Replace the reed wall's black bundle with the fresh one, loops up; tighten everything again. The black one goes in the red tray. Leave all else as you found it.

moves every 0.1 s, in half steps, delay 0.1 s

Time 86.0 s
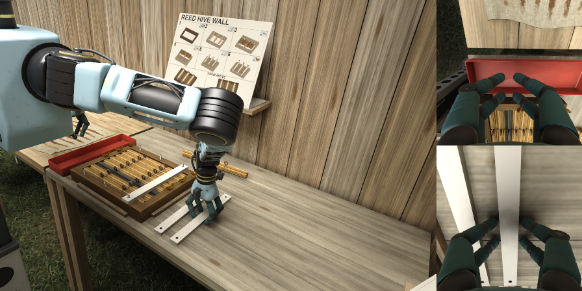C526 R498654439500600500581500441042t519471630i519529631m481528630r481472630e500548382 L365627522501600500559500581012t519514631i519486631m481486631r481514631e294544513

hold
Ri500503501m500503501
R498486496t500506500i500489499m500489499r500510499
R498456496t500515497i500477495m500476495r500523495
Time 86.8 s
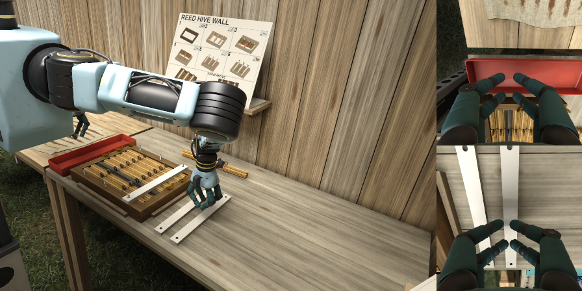C526 R495638441500600501581500441027t519476630i519519629m481519629r481481629e500542376 L366626522501600500559500581012t519514631i519486631m481486631r481514631e294544513

R395462575
R379486588r500496501
R373496594
R371498590e491512633
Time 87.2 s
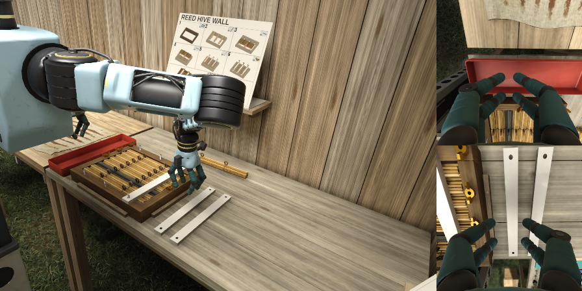C526 R477633455501600500581499441043t519470631i519529631m481529631r481471631e501543391 L366627522500600500559500581012t519514631i519486631m481486631r481514631e294544513

R380508581
R400524568
R429542549
R460554528
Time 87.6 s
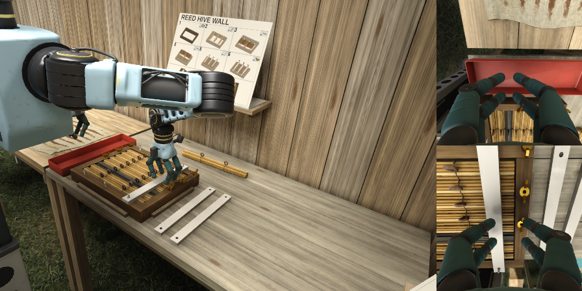C526 R459637467501600499581499441043t519470631i519529631m481529631r481470631e497547411 L365627522501600500559500581012t519514631i519486631m481486631r481514631e294544513

R484548508
R497530499
hold
hold
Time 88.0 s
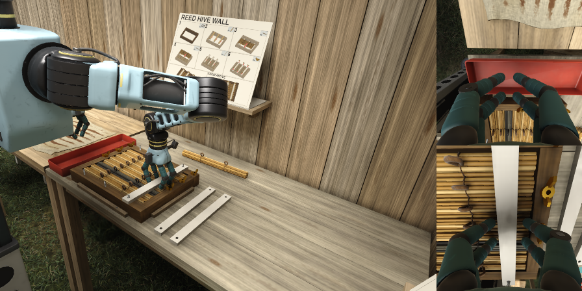C526 R457642469500600500581500441042t519471631i519529631m481529631r481471631e496550414 L365626522501600500559500581012t519514631i519486631m481486631r481514631e294544513

hold
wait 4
R498506496t500504500i500495500m500496500r500504500
R495506496
R495506496t500505500m500495500r500505500
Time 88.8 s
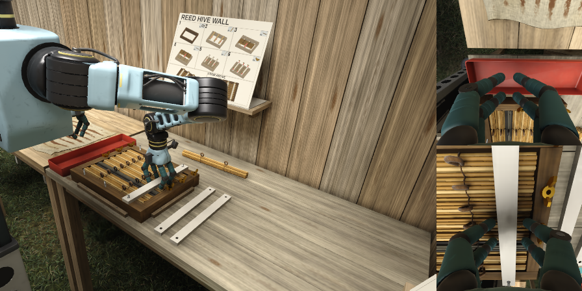C526 R457642469500600500581500441041t519472631i519529631m481529631r481472631e496551414 L365627522501600500559500581012t519514631i519486631m481486631r481514631e294544513

R497506495t500505500i500495500m500495500r500505500
Rt500505500i500495500
Rm500501500r500504500
R500500496t500505500i500495500m500501500r500504500
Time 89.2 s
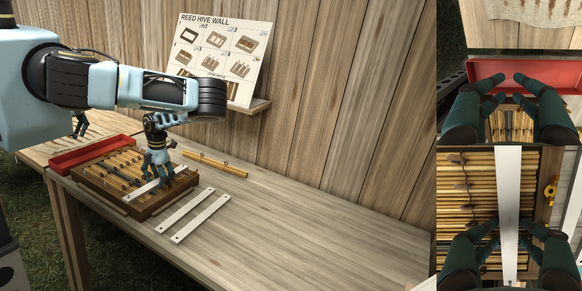C526 R456642469500600500581500441031t519477631i519524631m481526631r481475631e495551414 L365627522501600500559500581012t519514631i519486631m481486631r481514631e294544513

R500494496i500495500r500504500 L504498495
R502484495t500502500r500504500 L527502479
R503476496t500499500i500501500r500504500 L554504456e550512535
R501466497r500501500 L587508429e586526552
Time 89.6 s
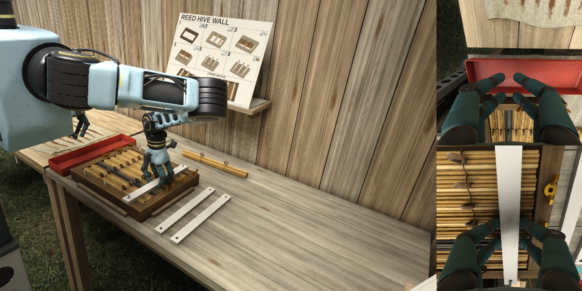C526 R456641469500600500581500441027t519479631i519523632m481526631r481479631e496550414 L368627521501600500559500581012t519514631i519486631m481486631r481514631e297545515

R504462495t500509497i500487495m500488497r500511496 L608510414
R518454486t500517494i500474490m500476492r500523491 L623512404
R539452471t500522491i500467484m500469487r500530485 L629512401
R570464445t500517493i500475488m500475489r500524488 L629512398
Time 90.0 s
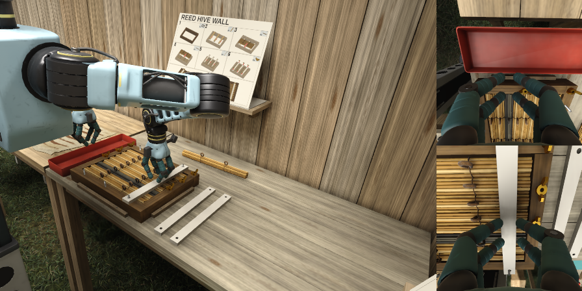C526 R457634468500600500581500441002t519490627i519508626m481512627r481493627e498546410 L386629507500600500559500581012t519514631i519486631m481486631r481514631e318552525

R601482422t500496504i500507506m500506505r500493506 L624516401
R593496428t500496505m500506506 L592516425e617536499
R559500453t500497504i500506506m500505505r500494506 L552512457
Rt500501502i500501503m500500503r500499503 L515506485
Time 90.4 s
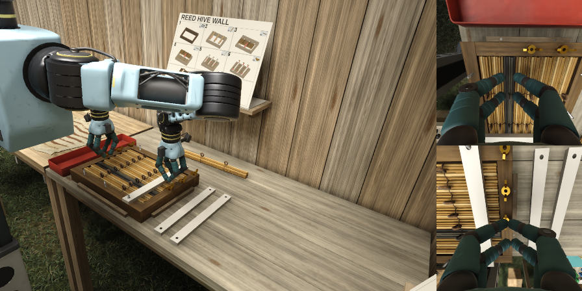C526 R472631457500600501581501441003t519489630i519509629m481512630r481492629e501543393 L405631493500600500559500580012t519514631i519486631m481486631r481514631e339559526

Rt500504500i500497501m500496501r500503501
Rt500506500i500495500m500495500r500505500
Rt500505500i500495500m500494500
Rm500494500
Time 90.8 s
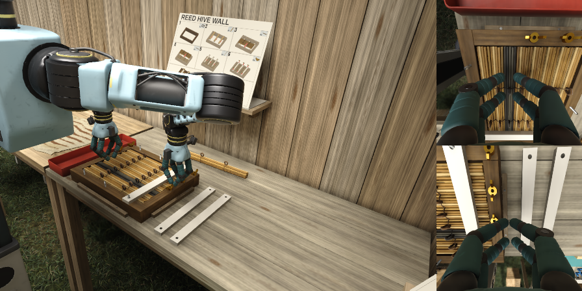C526 R474631456500600500581500441000t519493631i519507631m481510631r481494631e501543392 L406632492500600500559500581012t519514631i519486631m481486631r481514631e340559526

Rt500504498i500493497m500493497r500506497
R491498505t500498499i500499498m500500498r500500499
R481498512t500487500i500512499m500512499r500487500
R470500520t500478500i500522500m500521500r500477500
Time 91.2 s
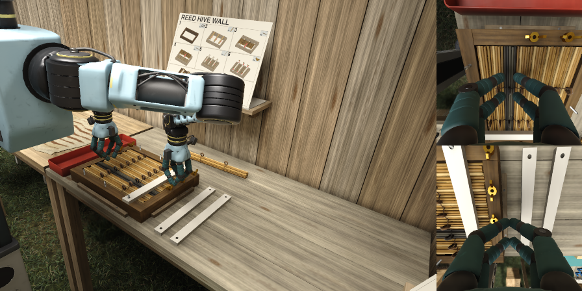C526 R473631456500600500581500441000t519493631i519507631m481508631r481494631e501543394 L406632492500600500559500580012t519514631i519486631m481486631r481514631e340559526

R464500526t500480500i500521500m500520500r500478500
R456500532
R451500535
R447500537i500503500
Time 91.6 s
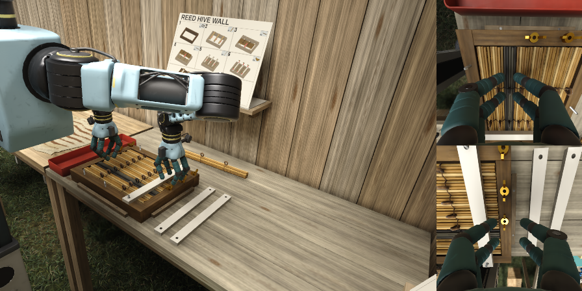C526 R467631461500600500581500441040t519471631i519527631m481528631r481472631e500544401 L406632492500600500559500581012t519514631i519486631m481486631r481514631e340559526

R449504536
R456514532
R462524527
R474532518
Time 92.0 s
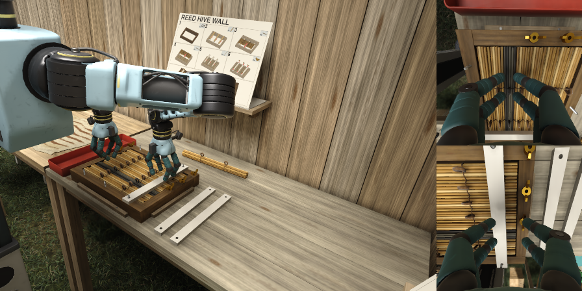C526 R459633467500600500581500441042t519471631i519529631m481530631r481471631e498547410 L406632492501600500559500581012t519514631i519486631m481486631r481514631e340559526

R484536508
R492536502
R496532497
R499526498
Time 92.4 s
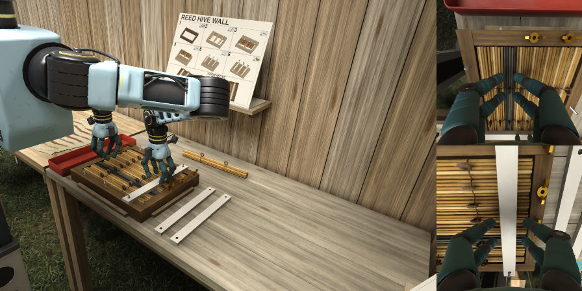C526 R457639469500600500581500441042t519471631i519529631m481530631r481471631e496550413 L406632492501600500559500581012t519514631i519486631m481486631r481514631e340559526

R499522498
R499514498
hold
hold
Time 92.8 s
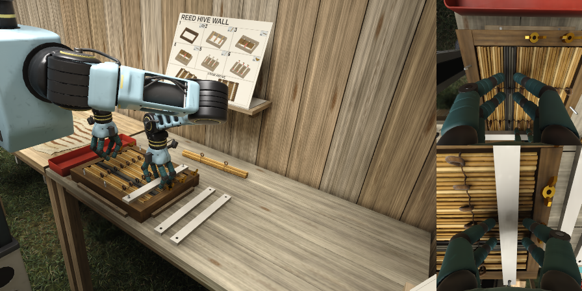C526 R457642469500600500581500441042t519471631i519529631m481530631r481471631e496552413 L406632492501600500559500581012t519514631i519486631m481486631r481514631e340559526

hold
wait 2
R500502500t500505500i500495500m500495500r500505500
hold
Rt500505500r500505500
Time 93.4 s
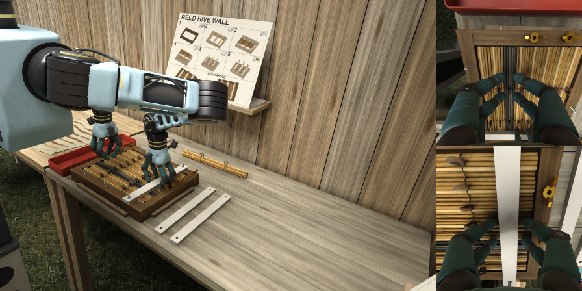C526 R456642469500600500581500441038t519473631i519527631m481527631r481473631e495552414 L406632492501600500559500581012t519514631i519486631m481486631r481514631e340559526

Rt500505500i500495500m500495500r500505500
Rt500505500i500495500m500495500r500505500
Rt500505500i500495500r500505500
R499496498t500506500i500495500m500495500r500505500
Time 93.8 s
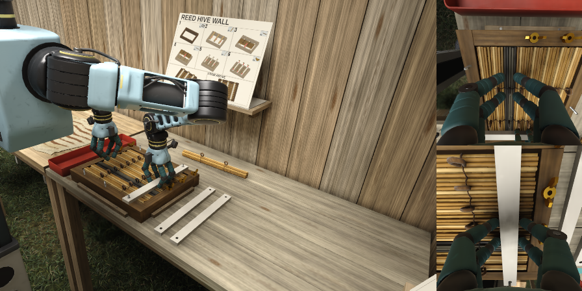C526 R456642469500600500581500441029t519478631i519523631m481522631r481478631e495552414 L406632492501600500559500581012t519514631i519486631m481486631r481514631e340559526

R499490498t500506500i500495500m500501500r500501500
R499482498t500504498i500494498m500495498r500506498e503486501
R499474498t500511495i500481493m500481493r500518493e504480500
R498466496t500519492i500470486m500470487r500528487
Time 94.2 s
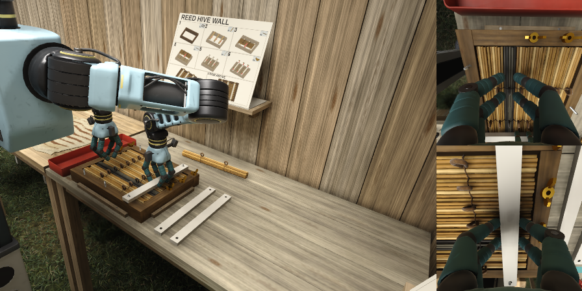C526 R457640469500600500581500441025t519480631i519521631m481522631r481480631e496550414 L406632492501600500559500581012t519514631i519486631m481486631r481514631e340559526

R502460495t500521491i500468484m500468485r500531485
R516452487
R535452472 L501500497
R570464448 L504504495
